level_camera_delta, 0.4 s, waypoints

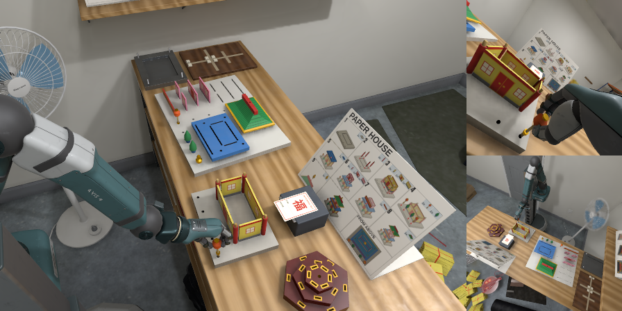R -37 830 475, 24 97 5, 95 -24 20, 19, tips 14 29 124, 24 63 125, 6 63 125. Base. Camera 928, 1 72 70, 100 -1 0

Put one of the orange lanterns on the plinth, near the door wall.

R502501499500501504485t500509498i499496499m500496499 B500500500
